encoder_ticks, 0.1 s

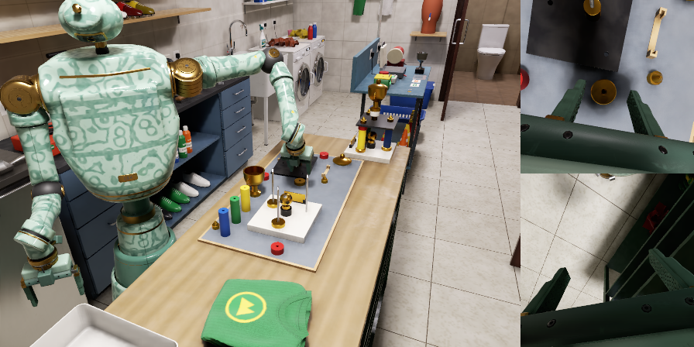R joints 6 2 -3 99 47 -126 49, 374 -235 806, 0 0 -100, 0 100 0, 110. L joints 60 103 -100 109 91 -84 -1, 145 612 933, -34 30 -89, 66 75 0, 58. Torso joints 418. Base. Camera 1295 78 1581, -84 27 -46, 32 95 -3
2119,2076,2008,3172,2586,612,2600,110,2729,3222,912,3291,3083,1096,2036,58,418,0,0,2048

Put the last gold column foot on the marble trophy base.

2119,2075,2008,3172,2585,612,2600,110,2724,3211,904,3279,3074,1112,2037,58,417,0,0,2048
